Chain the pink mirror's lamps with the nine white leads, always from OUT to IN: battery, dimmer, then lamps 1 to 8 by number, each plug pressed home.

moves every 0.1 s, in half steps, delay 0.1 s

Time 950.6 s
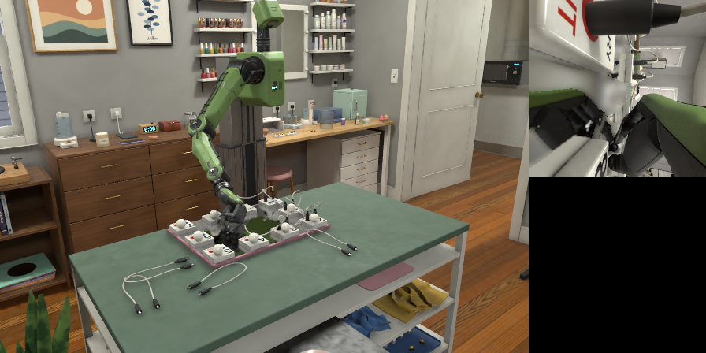C517 R466637561470557424591493459006t512533624i515564626m506543574r490540566e434579668

Ri501493500
Rt503505500i501492499
Rt503502500i501495499
Rt503507498i502489497m500500499r500500499
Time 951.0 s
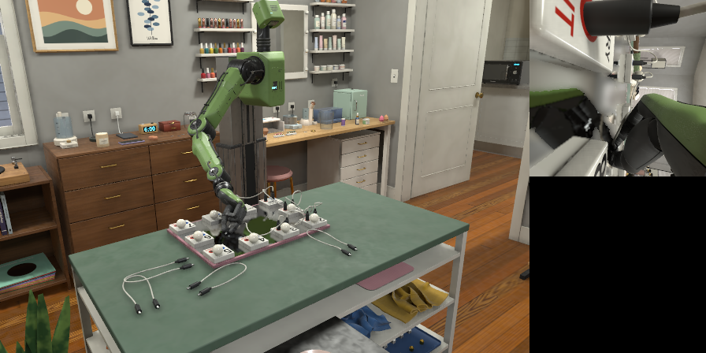C517 R466637561470557424591492459001t513536625i515560627m506543574r490540566e434579668

Rt503512496i502485495m500500497r500500497
Rt503515495i503483494
Rm500500497r500500497
Rt503513496m500500497r500500497
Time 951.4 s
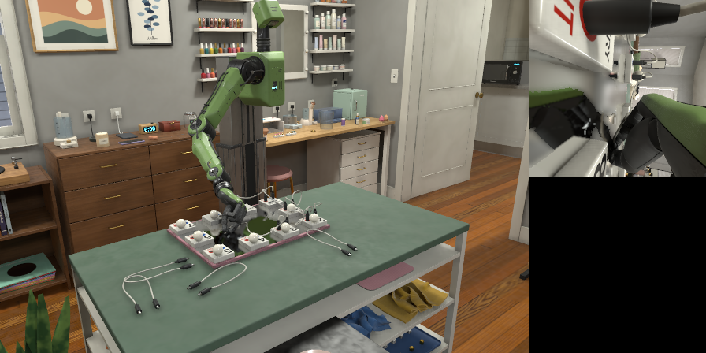C517 R466637561471557424591492459000t513538624i516559626m506543571r490540563e434579668

Rm500500497
Rm500500497r500501497
hold
Rm500500497r500501497
hold
